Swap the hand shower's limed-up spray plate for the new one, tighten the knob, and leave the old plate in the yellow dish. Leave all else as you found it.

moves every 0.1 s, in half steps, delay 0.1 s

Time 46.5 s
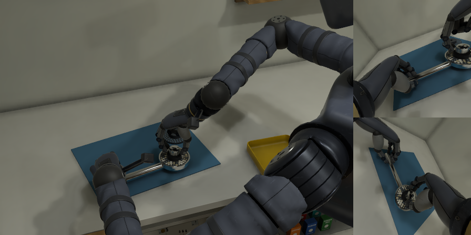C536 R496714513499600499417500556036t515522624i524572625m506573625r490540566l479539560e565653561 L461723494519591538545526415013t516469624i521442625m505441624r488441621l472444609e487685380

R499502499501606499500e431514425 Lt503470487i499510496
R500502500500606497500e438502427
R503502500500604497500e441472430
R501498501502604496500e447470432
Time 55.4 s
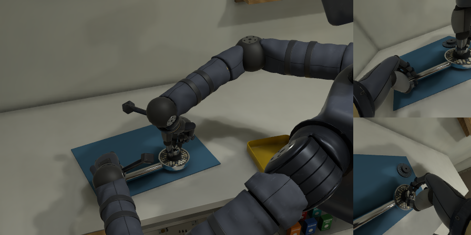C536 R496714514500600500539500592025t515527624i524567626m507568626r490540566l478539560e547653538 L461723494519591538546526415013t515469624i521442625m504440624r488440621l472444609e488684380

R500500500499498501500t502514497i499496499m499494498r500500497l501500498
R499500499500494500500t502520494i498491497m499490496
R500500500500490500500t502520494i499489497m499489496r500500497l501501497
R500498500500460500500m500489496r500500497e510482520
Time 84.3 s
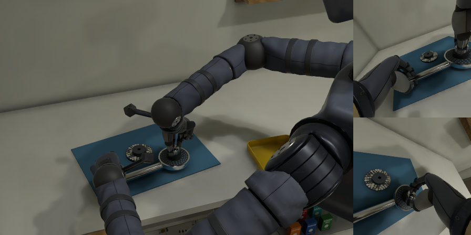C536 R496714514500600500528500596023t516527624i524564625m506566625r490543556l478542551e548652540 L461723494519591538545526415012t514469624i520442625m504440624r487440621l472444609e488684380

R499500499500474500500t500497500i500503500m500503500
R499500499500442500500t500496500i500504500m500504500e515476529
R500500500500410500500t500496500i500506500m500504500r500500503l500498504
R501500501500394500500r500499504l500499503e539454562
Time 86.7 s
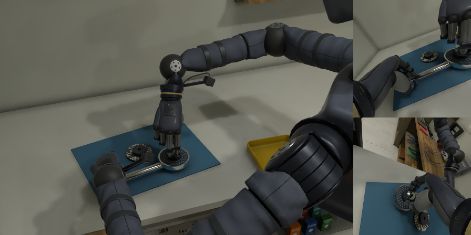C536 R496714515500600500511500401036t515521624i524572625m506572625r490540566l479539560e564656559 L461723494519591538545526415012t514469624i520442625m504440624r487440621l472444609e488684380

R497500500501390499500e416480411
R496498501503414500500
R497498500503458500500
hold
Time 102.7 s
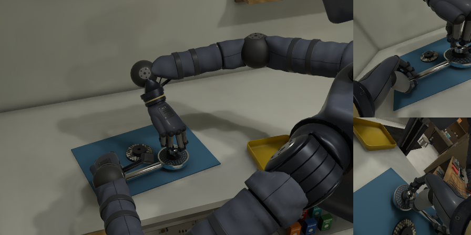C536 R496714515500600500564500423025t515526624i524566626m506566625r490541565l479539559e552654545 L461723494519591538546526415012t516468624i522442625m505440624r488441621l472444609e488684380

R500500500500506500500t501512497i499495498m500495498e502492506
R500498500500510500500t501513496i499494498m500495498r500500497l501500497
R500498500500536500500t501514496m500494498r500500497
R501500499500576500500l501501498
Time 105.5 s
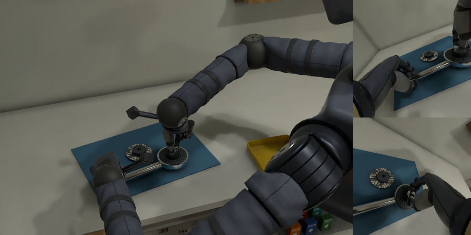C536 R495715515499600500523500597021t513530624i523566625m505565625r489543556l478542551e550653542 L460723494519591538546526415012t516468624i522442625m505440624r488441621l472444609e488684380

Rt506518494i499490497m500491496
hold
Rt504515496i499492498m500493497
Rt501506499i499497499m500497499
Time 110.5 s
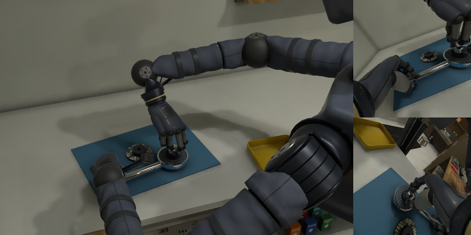C536 R495714516500600500562500421023t515528624i524566625m506566625r490540565l479539558e552655546 L461723494519591538546526415012t515468624i520441625m504440624r488440621l472444609e488684380

R500502500500552500500i499493498m499491497r500500497l501500497e534500545
R500502500500588500500r500500497
R501500501500606500500t501515496l501501498
R500500500499610501500t501518495i499492498m500491497r500500497l500500498e586496579
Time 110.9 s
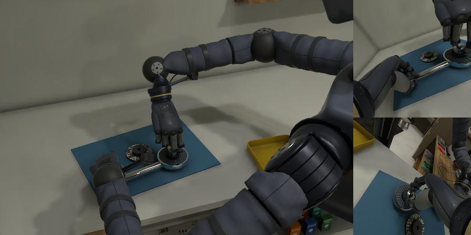C536 R495714516500600501512501401022t515528624i524566625m506565625r490540561l479540555e563655558 L461723494519591538546526415012t515468624i520441625m504440624r488440621l472444609e488684380

R500500500499610501500t502520494i499491498m500490496l500500498
R500500500499606501500m500489496r500501497l500500498e566462554
R499500499499590501500l500501498
R499500499499572501500
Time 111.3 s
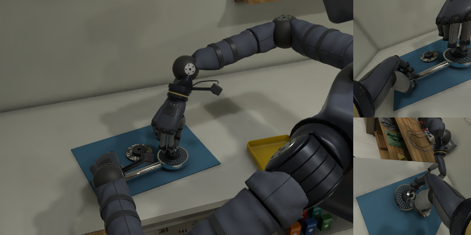C536 R495714515501600501441501419022t514528624i524565625m506565625r490541558l479540553e576649570 L461723494519591538546526415012t515468624i520441625m504440624r488440621l472444609e488684380

R499500499500562500500r500501499l500501499e512446511
R500500500500562500500t502516495i498494498m500492496r500501499l500501499e504454504
R500502497500562500500t502514496m500493497e507494505 Le501504501
R500502497500562500500t502515496m500492497r499501499e508534503
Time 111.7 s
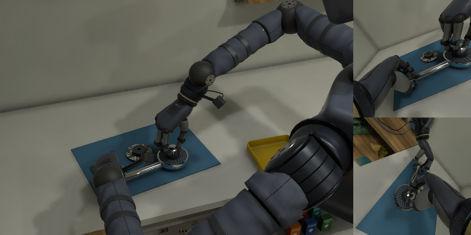C536 R496714515501600500411501454022t514528624i524565625m506565625r490542557l478541551e578642571 L461723494519591538546526415012t515468624i520441625m504440624r488440621l472444609e488684380

R500502500500564500500t503518495i499493498m500491496
R499502501500576500500t504520494i499492498m500490496r499501499
R497502500500592500500t504520494i499491498m500489496
R497500500500602500500
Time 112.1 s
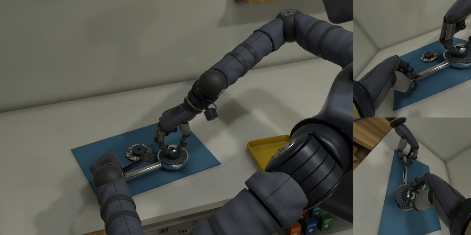C536 R496715515501600500400501498022t514528624i524565625m506565625r490542556l478542551e578648571 L461723494519591538546526415012t515468624i520441625m504440624r488440621l472444609e488684380

R497500500500608500500
R496502498501612499500e427528439
R496502498501612499500
R497502500501612499500e430526423
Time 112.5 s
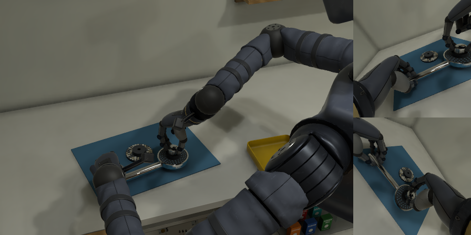C536 R495715515499600499436500577022t513528624i524565625m506565625r489543556l478542551e563657558 L461723494519591538546526415012t515468624i520441625m504440624r488440621l472444609e488684380

R499502499500612497500e431500422
R499502499502610496500e432466424
R497502500500610497500e442470428
R500500500500584497500
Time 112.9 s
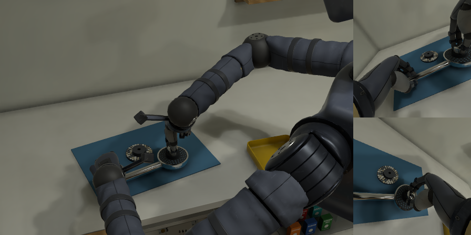C536 R495715515499600500512500599021t513528624i524565625m506565625r489543556l478542551e550654543 L460723494518591538546526415012t515468624i520441625m504440625r488440621l472444609e488684380

R500500500500540497500t506520493m500489495 Li500513495m500512494r500502499
hold
hold
Rt504519494
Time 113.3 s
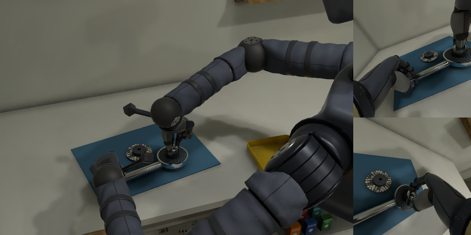C536 R495715515499600501529499596021t515528624i524565625m506565625r489543556l478542551e549655540 L460723494519591538546526415012t515468624i521441625m504440624r488440621l472444609e488684380

Rt501509498i499496499m500495498
R499500501499496499500t499500500i500499500m500500501
R497500503499488499500t499498500i500501500m500501500
R497502503500476500500t500498500i500503500m500502500e506484513
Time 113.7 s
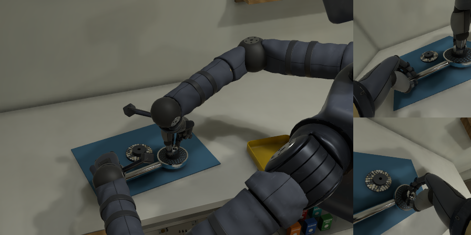C536 R495714516500600500525500597025t515526624i524566625m506566626r489543556l478542551e549654541 L460723494519591538546526415012t515468624i521441625m504440624r488440621l472444609e488684380

R497502503499442501500t500497500i500504500m500504499e514454533
R500500500500410500500t500495500i500505500m500505499r500499502l500499502
R503500500499394499500t500496500r500499504l501497503
R501500501499392499500m500502500r501497505l501498505
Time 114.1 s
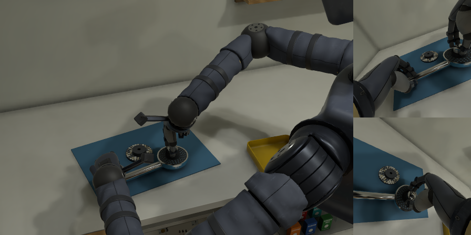C536 R495715515500600500468500595035t514522624i524571625m506572625r490541558l478540553e554646550 L461723494519591538546526415012t515468624i521442625m504440624r488440621l472444609e488684380

R501500501500392500500r500499506l500499503
R503498500500392500500l500500502e565470565
R501498501499392501500r500501503l500500502
R501500501497392500500r500500502l501499502e565472552
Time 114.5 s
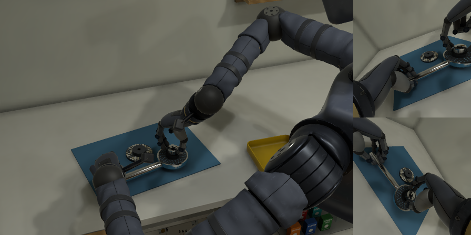C536 R495715515501600501414500551036t514521624i524572625m506572625r490540564l478539556e563641560 L461723494519591538546526415012t515468624i521442625m504440624r488440621l472444609e488684380

R501502501497400500500r500500502l501500502 Le499498501
R500500503499408501500l501500502e534464521
R500502503499420501500
R496496504499436501500
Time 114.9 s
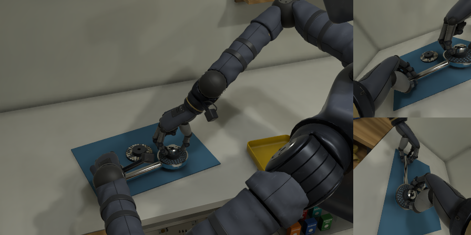C536 R496715515500600501402501481036t514521624i524572625m506572625r490540566l479539559e574635569 L461723494519591538546526415012t515468624i521442625m504440624r488440621l472444609e488684380

R497500503497448500500
R496498504500452500500e503510503
R496498501500452500500e512554513
R499502501500444500500e516588515 Le500500500
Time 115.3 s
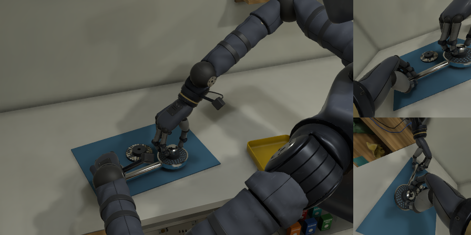C536 R495714516500600501419501441036t514521624i524572625m506572625r490540566l479539559e576635569 L461723494519591538546526415012t515468624i521442625m504440624r488440621l472444609e488684380

R500502503500438500500e507598505
R500500503500434500500e499592493
R500500503500422500500e477582475
R499502501500404500500 Lt501472488r500501500
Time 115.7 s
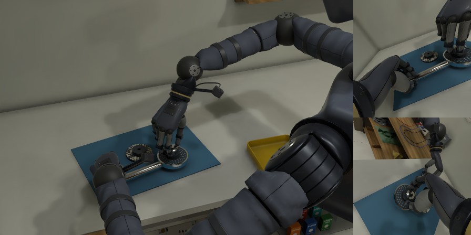C536 R495714516500600501457501410036t514521624i524572625m506572625r490540566l479539559e575654568 L461723494519591538546526415012t515468624i521442625m504440624r488440621l472444609e488684380

R499502501499392499500
R497500500500390500500
R499500499500390500500e414486418
R497500500503392500500e412472410
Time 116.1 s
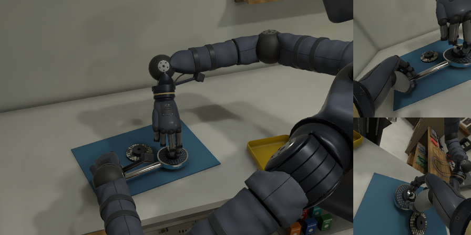C536 R495715516500600499535499406036t514521624i524572625m506572625r490540566l479539559e559657553 L461723494519591538546526415012t515468624i521442625m504440624r488439621l472444609e488684380

R496498501503422500500
R499498501503466500500
R501500504504492499500
hold
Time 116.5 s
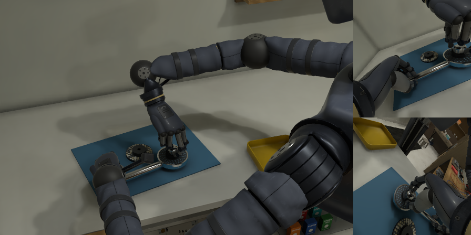C536 R495714516500600499565500424036t514521624i524572625m506572625r490540566l479539559e552655545 L461723494519591538546526415012t515468624i521442625m504440624r488439621l472444609e488684380

hold
Rt501501500i499498500m500499500
R499500499500502500500t501510500i499495500m500491500
Ri500495500m500490500
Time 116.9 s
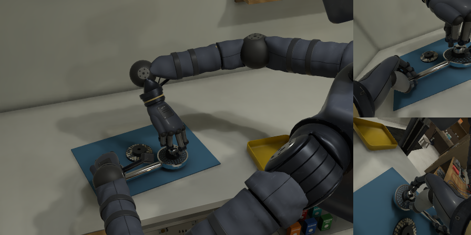C536 R495714516500600500565500424034t515522624i524571625m506571625r490540566l479539559e551654544 L461723494519591538546526415012t515468624i521442625m504440624r488439621l472444609e488684380

R499502499500504500500t500504500i500495500m500495500
Rt500498500i500495500m500501500
R500502500500504500500t500505499i500498500m500496499
R500502500500506500500t501514496i499496498m500492497r500500498l500501498
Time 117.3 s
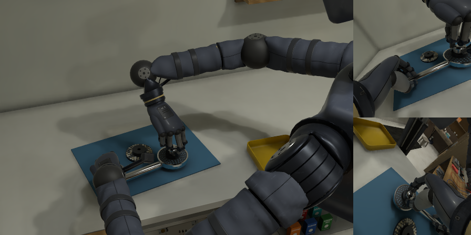C536 R495714516500600500563500422025t515526624i524566626m506567626r490540566l479539559e552654545 L461723494519591538546526415012t515468624i521442625m504440624r488439621l472444609e488684380

R499500501500516500500t501517496i499494498m500491497r500500497l501500497
R500500500500552500500r500500497l501500497
R500500500500588500500r500500497l501500497e563506575
R501500501499606501500i499494498r500500497
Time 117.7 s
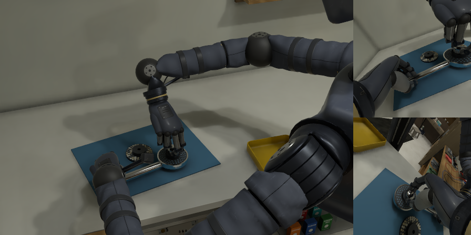C536 R495714516500600501531501405023t515528624i524566625m507566625r490540562l479539556e559656554 L461723494519591538546526415012t515468624i521442625m504440624r488439621l472444609e488684380

R501500501499610501500t502518495i499493498m499490497r500500497l500500498e584494580
R500502500500608500500t502520494i499492498m499489496r500500497l500500498
R500500500500604500500t503521493i498491497l500501498e566460554
R501500499499590501500r500501497l500501498
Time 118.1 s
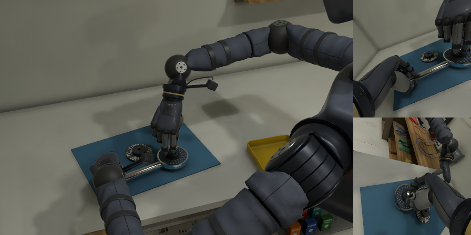C536 R495715516501600501454501411022t515528624i524565625m506566625r490540559l479540553e574652568 L461723494519591538546526415012t515468624i521442625m504440624r488439621l472444609e488684380

R500500497499572501500
R499500499500564500500m500489496l500501499e507450507
R499500499500562500500
R500500497500562500500t502521493i499491498r500501499l500501499e505492503 Le500500500
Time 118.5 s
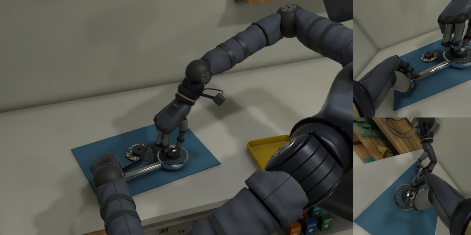C536 R495715516500600500420501440022t516528624i523565625m506565625r490541557l478541552e578644571 L461723494519591538546526415012t515468624i521442625m504440624r488439621l472444609e488683380

R500500497500562500500e508536503
R499500501500564500500
R499502501500576500500r499501499
R497502500500592500500
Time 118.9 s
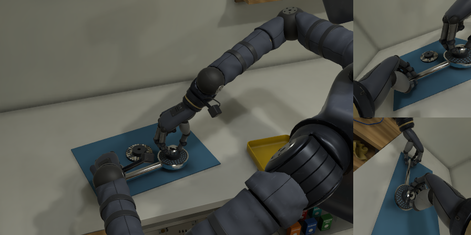C536 R496715515500600500401500490022t516528624i524565625m507566625r490542556l478541551e578648571 L461723494519591538546526415012t515468624i521442625m504440624r488439621l472444609e488684380

R496500501500602500500
R496500501501608499500
R494502500501612499500e426528437
R496502498501612499500
